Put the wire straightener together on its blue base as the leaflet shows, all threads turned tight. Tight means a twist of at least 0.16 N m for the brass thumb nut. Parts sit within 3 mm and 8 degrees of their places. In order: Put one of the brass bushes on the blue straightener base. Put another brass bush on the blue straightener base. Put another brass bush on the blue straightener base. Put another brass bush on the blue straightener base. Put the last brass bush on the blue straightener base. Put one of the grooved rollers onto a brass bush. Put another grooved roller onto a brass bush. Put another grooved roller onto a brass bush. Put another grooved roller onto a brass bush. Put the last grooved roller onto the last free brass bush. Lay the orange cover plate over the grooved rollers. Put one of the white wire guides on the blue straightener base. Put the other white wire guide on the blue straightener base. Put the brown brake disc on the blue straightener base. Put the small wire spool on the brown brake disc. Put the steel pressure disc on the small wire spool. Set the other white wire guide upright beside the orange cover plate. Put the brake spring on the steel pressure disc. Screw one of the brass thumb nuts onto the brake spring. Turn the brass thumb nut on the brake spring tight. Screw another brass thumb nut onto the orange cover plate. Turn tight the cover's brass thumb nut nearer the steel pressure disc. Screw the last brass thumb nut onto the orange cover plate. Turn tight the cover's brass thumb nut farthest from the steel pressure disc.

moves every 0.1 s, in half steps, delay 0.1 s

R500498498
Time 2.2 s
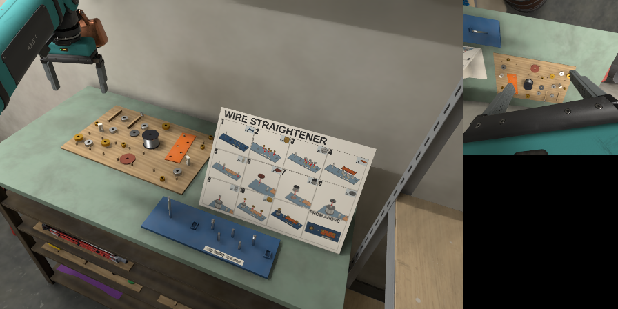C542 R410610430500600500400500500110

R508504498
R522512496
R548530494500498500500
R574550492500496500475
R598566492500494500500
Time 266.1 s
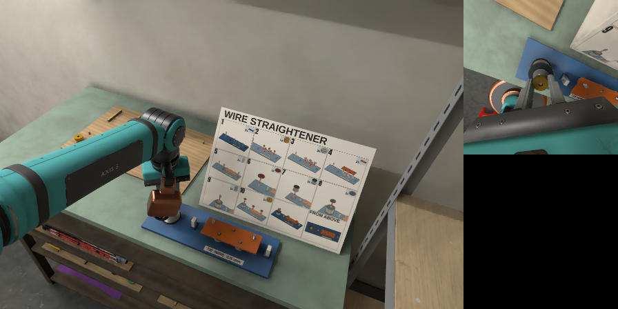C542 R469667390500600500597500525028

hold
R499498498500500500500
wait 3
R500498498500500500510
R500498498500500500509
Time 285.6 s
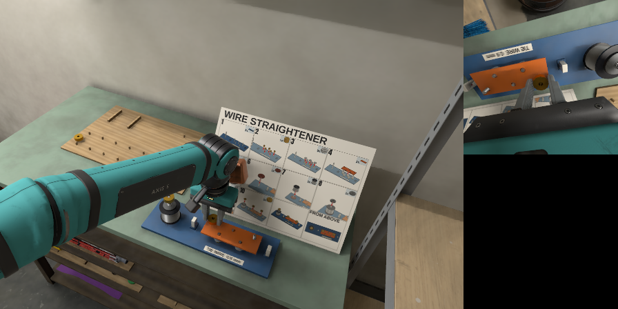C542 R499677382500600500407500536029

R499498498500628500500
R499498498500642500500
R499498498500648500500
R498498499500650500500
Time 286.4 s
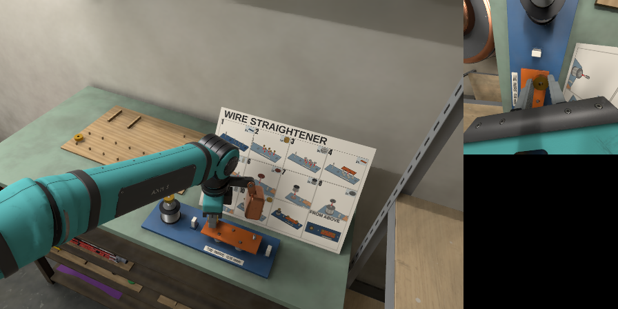C542 R499677382500600500513500599029

R499498496498652501500
R498498497498652501500
R497498497500652500500
R498498496500652500500
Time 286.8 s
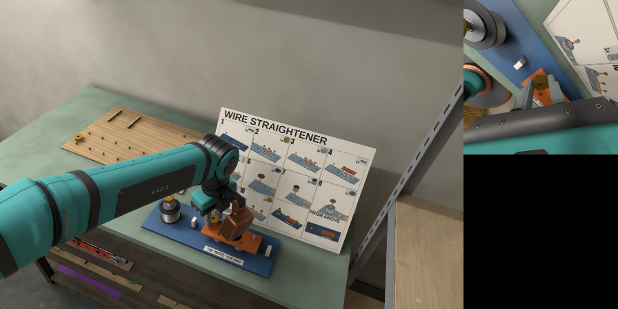C542 R499677382500600501580500559029

R499498497499652502500
R499498498500644502500
R498498496498606502500
R497498496498564500510
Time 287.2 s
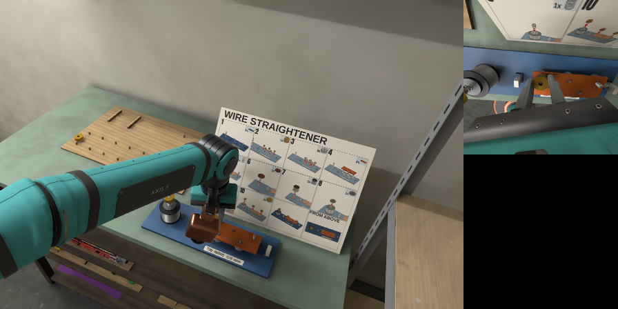C542 R499677382500600501599500484029

R497498497498528501509
R498498496500510500500
hold
hold
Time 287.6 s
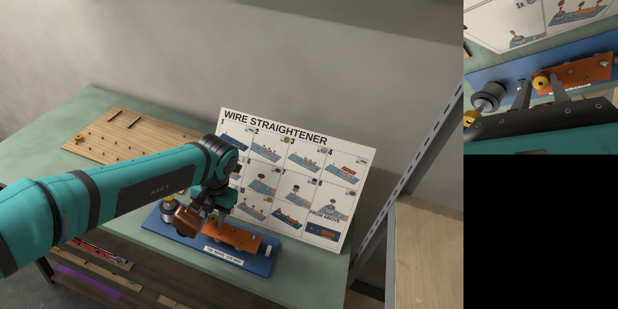C542 R499677381500600500590500457038

R497496499
hold
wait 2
R499498498500456500500
R499498498500410500500
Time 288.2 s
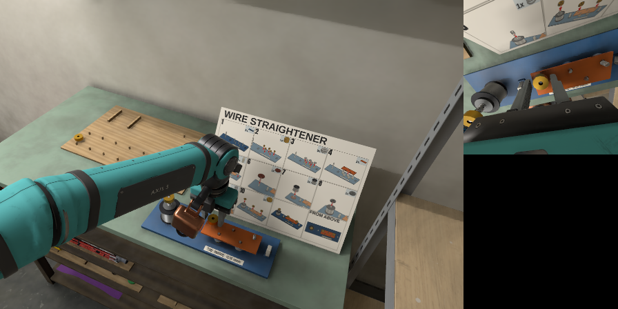C542 R499677382500600500591500458038

R499498498500372500500
R498498499500356500500
R498498498500352500500
R498498498500350500500
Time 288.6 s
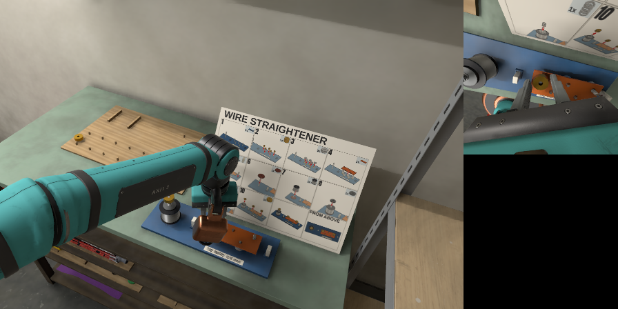C542 R499677382500600500598500519038

R499496498500348500500
R498496499500348500500
R498496499501348498500
R499498498502348499500
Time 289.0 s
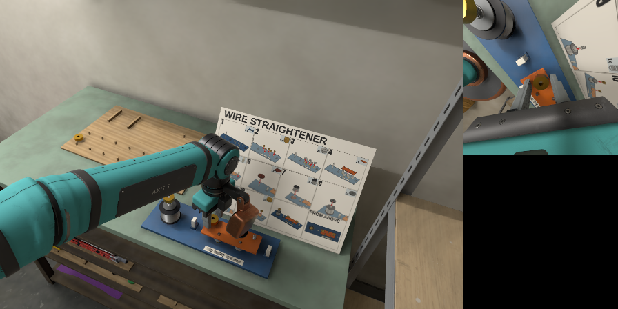C542 R499677382500600499555501584038

R499498498502348499500
R498498499500348500500
R498498498500348500500
R498498498500348500500
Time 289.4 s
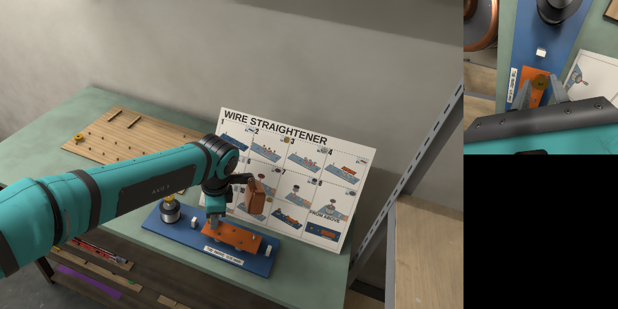C542 R499677382500600500477500597038

R499496497502350501500
R499496497502356501500
R499496499501394501500
R499498498500436500482
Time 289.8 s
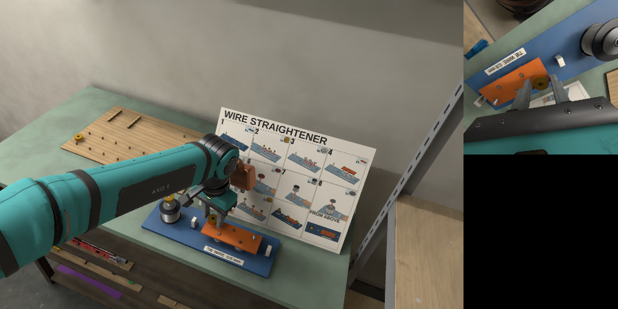C542 R499677382500600500415500553038

hold
hold
hold
hold
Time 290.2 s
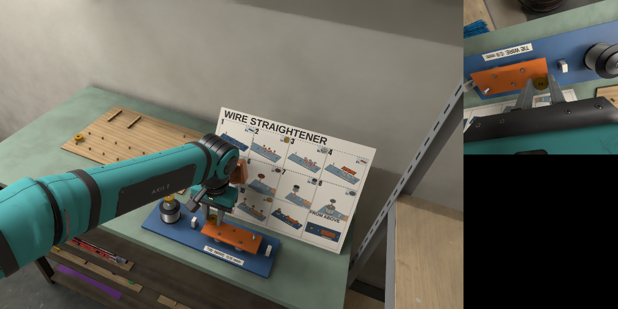C542 R499677382500600500407500536029

hold
R497498499500544500500
R497498499500590500500
R499498498500628500500
R498498497500644500500
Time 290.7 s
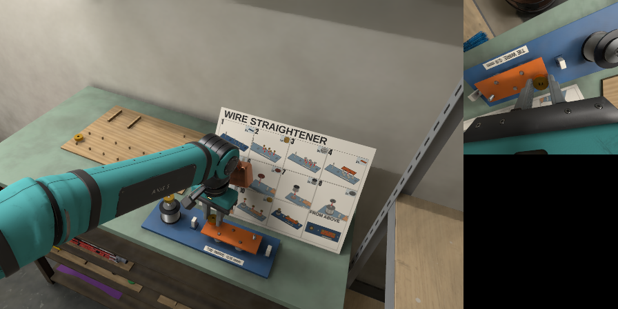C542 R499677382500600500419500558029

R497498497500648500500
R498498499500650500500
R499498497500652500500
R499498498500652500500
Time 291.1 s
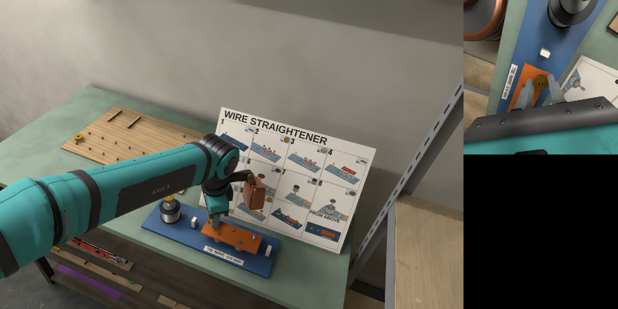C542 R499677382500600500483500599029

R498498498500652500500
R498498498500652500500
R499498496500652500500
R498498497500652500500
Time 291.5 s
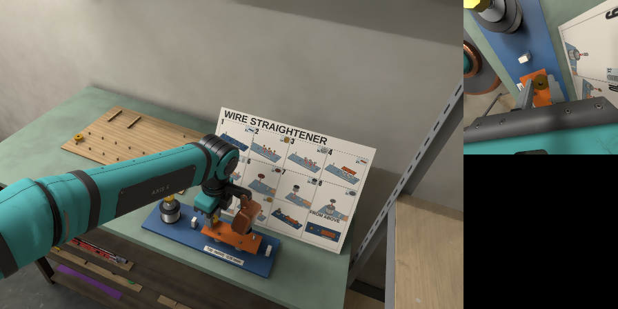C542 R499677382500600501559500581029

R497498497499652501500
R498498496499652502500
R499498497497650501500
R499498498498644500500
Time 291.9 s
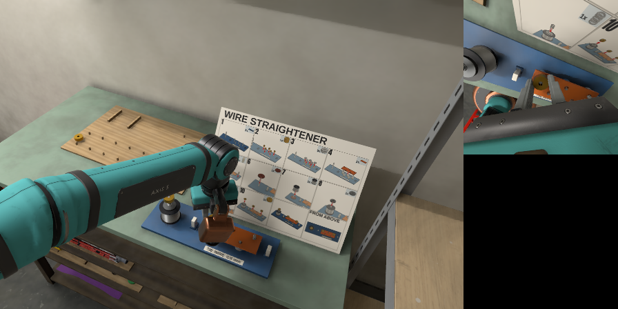C542 R499677382500600501599500513029

R498498498498606500500
R497498496500564500510
R497498497500528500509
hold
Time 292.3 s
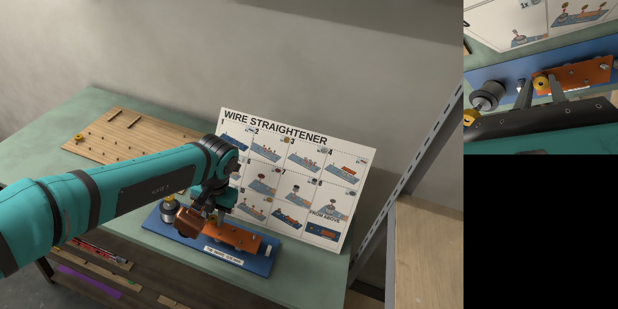C542 R499677382500600500591500460038

hold
hold
hold
R499498498500456500500
R499498498500410500500
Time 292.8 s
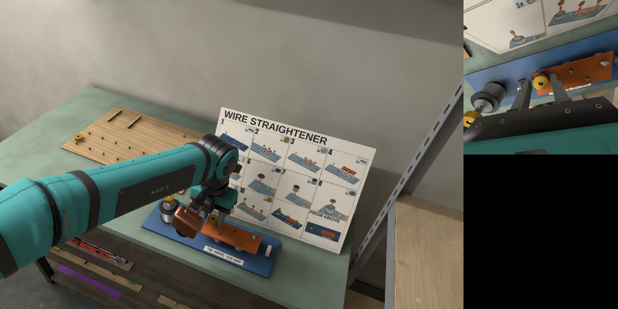C542 R499677382500600500590500457038

R499498498500372500500
R499498498500356500500
R498496498500352500500
R498496500500350500500
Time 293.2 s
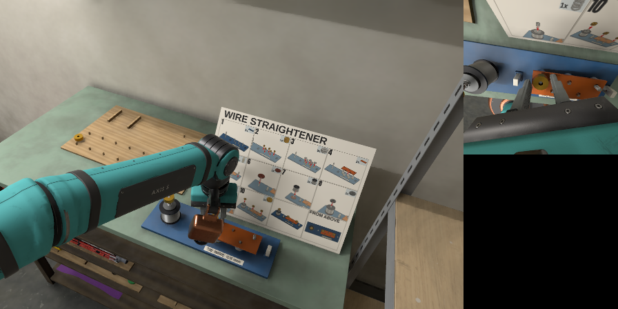C542 R499677382500600500600500509038

R498496499500348500500
R498498499500348500500
R498498499501348498500
R497498497502348499500
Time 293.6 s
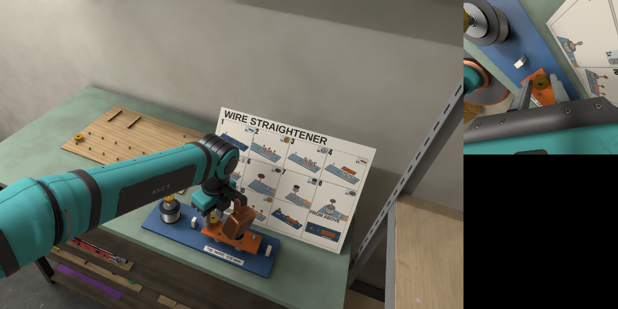C542 R499677382500600500563501578038

R498498496502348499500
R497498497500348500500
R498498498500348500500
R498496500500348500500
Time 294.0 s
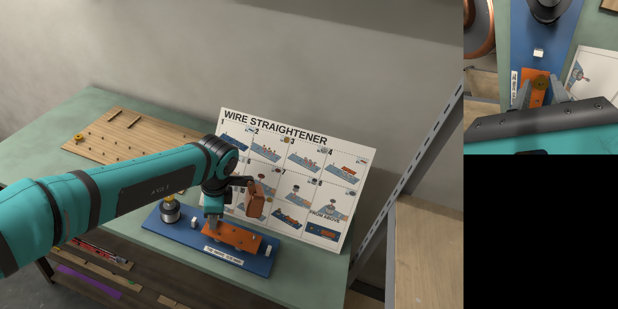C542 R499677382500600500487500599038

R498496499502350501500
R499496497502356501500
R500498497501394501500
R499498498500436500482
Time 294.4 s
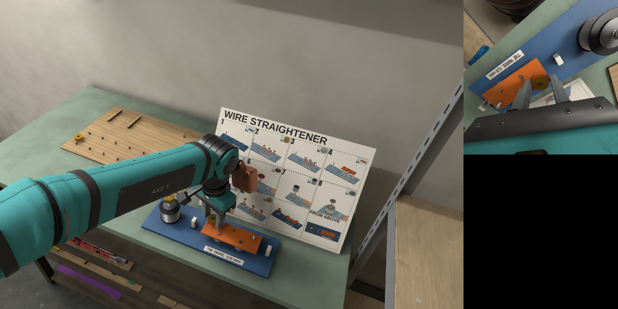C542 R499677382500600500420500560038

R499498498
hold
hold
hold
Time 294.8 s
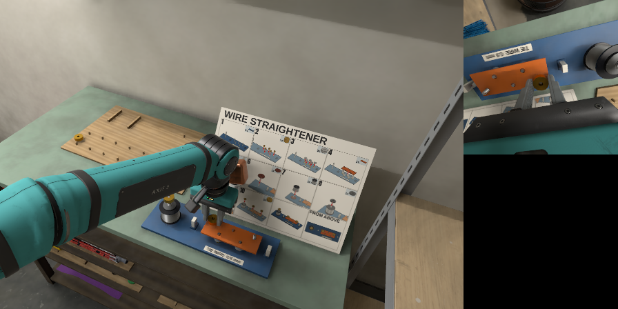C542 R499677382500600500407500536029

hold
R499498498500544500500
R499498498500590500500
R499498498500628500500
R499498498500644500500
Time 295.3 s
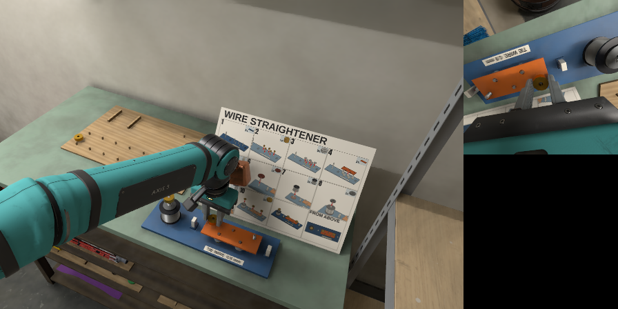C542 R499677382500600500414500551029

R499498498500648500500
R498498499500650500500
R499498497498652499500
R499498498498652499500
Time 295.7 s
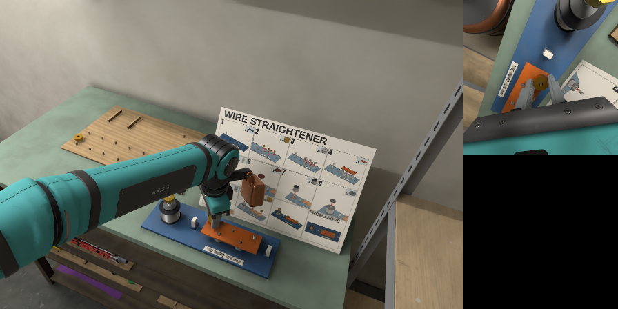C542 R499677382499600500473500596029

R498498498498652500500
R500498498500652500500
R499498496500652500500
R498498497500652500500
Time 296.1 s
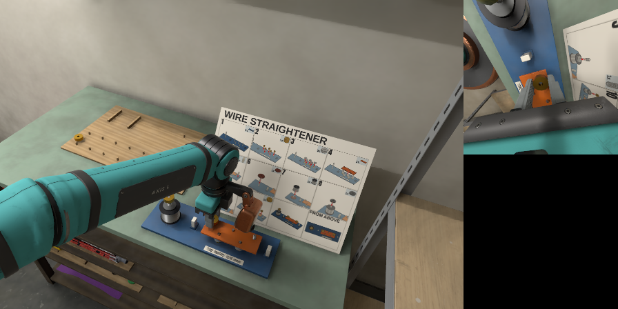C542 R499677382500600500551500586029

R499498496497652500500
R498498496497652500500
R499498497499652502500
R499498496500644500500
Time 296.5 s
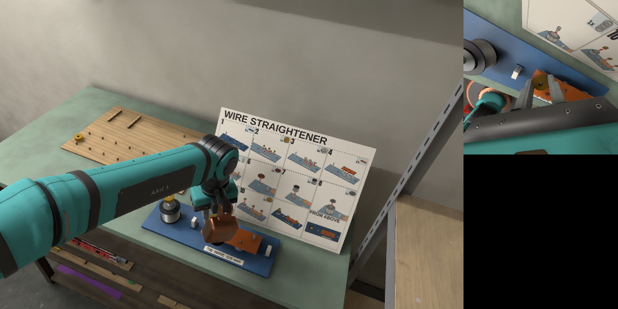C542 R499677382500600500597500523029

R498498496500606500500
R497498496500564500510
R497498497498528501509
hold
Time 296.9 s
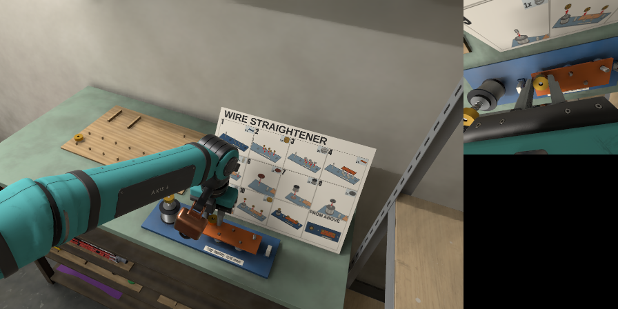C542 R499677382500600500592500461030

hold
hold
hold
R499498498500456500500
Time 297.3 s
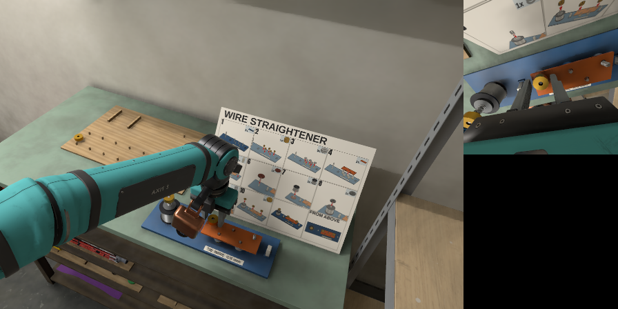C542 R499677382500600500590500457038

R499498498500410500500
R499498498501372502500
R498496499502356499500
R498496498502352500500
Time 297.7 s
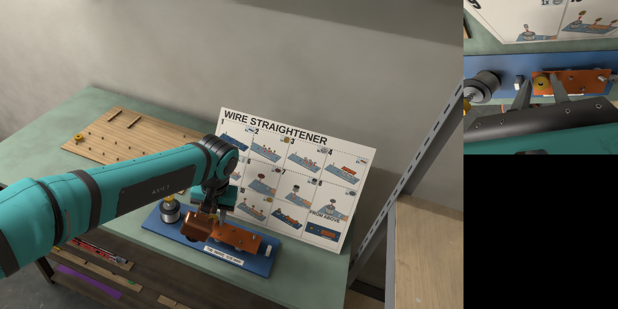C542 R499677382500600500600500490038

R498496498502350500500
R499498498500348500500
R499498497500348500500
R498498499501348498500
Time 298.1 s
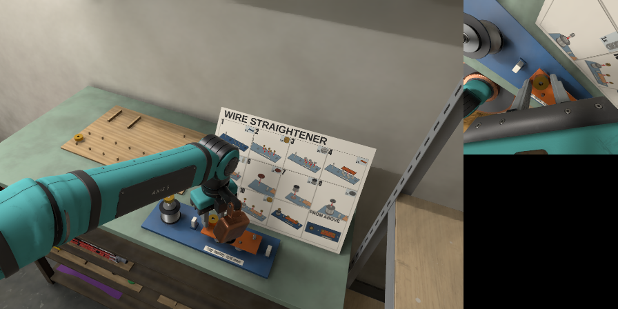C542 R499677382499600500577500564038

R499498498502348499500
R497498499502348499500
R498498499500348500500
R498496498500348500500
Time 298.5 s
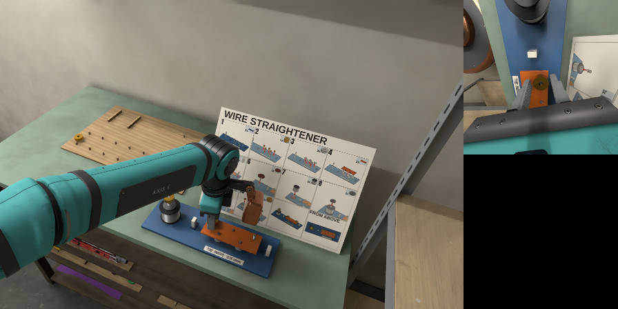C542 R499677382500600500507500600038

R498496498500348500500
R499496497502350501500
R499498497503356499500
R499498499503394500500
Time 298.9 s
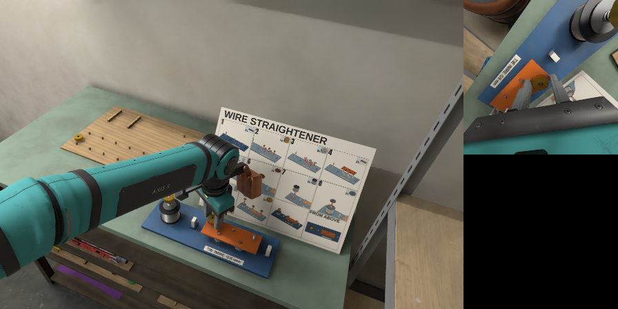C542 R499677382500600499433500575038

R499498498502436499482
hold
hold
R499496498500498500500
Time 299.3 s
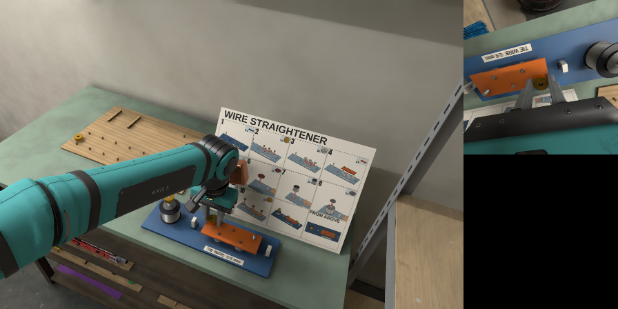C542 R499677382500600500407500537029

hold
hold
hold
R497496499500544500500
R497496499500590500500
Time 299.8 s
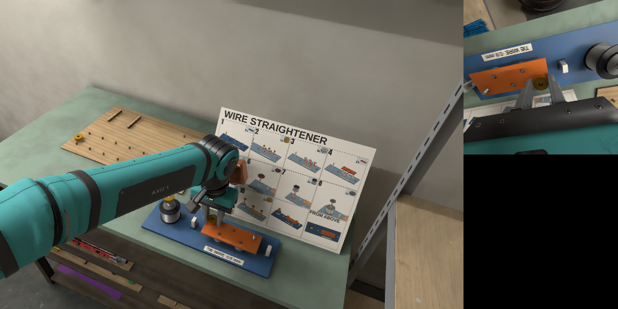C542 R499677382500600500407500536029

R499496498500628500500
R499496498500644500500
R499496498500648500500
R498496499500650500500
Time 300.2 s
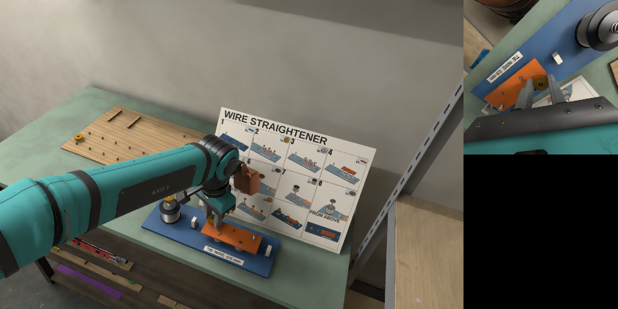C542 R499677382500600500438500579029

R499496497500650500500
R499496498500652500500
R498496498500652500500
R498496498500652500500
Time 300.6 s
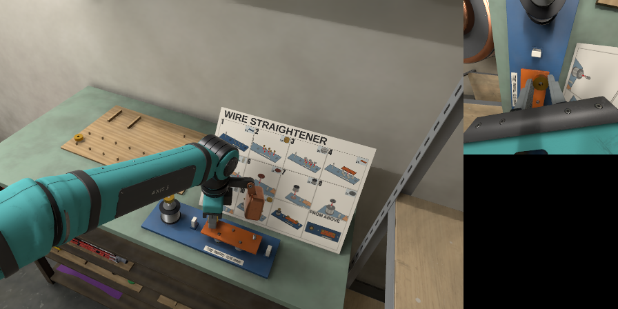C542 R499677382500600500513500599029

R499496496500652500500
R498496497500652500500
R497496497500652500500
R498496496500652500500
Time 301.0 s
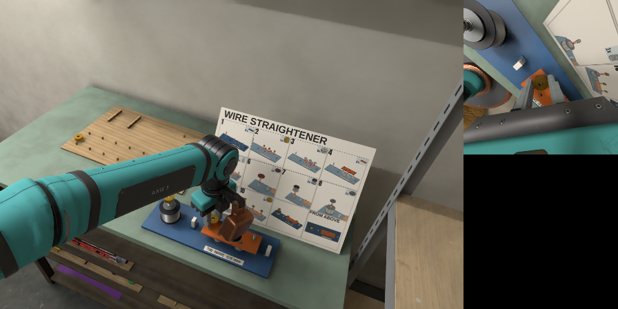C542 R499677382500600500580500559029

R499496497500652500500
R499496498500644500500
R498496498500606500500
R497496496500564500510
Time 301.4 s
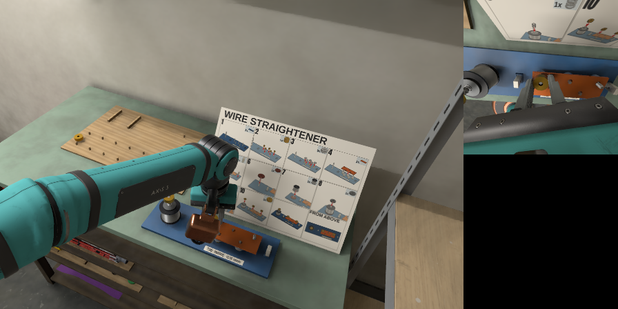C542 R499677382500600500599500484029

R497496497500528500509
hold
hold
hold
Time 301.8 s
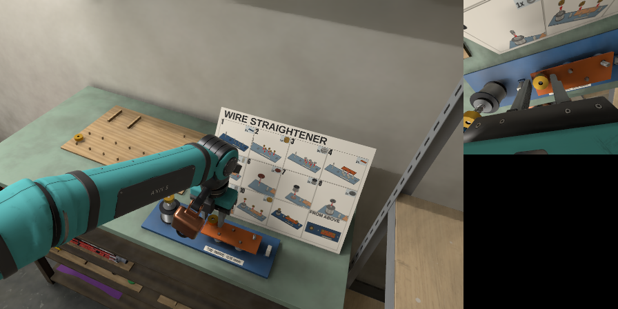C542 R499677381500600500590500457038

hold
R499498498500456500500
R499498498500410500500
R499496498500372500500
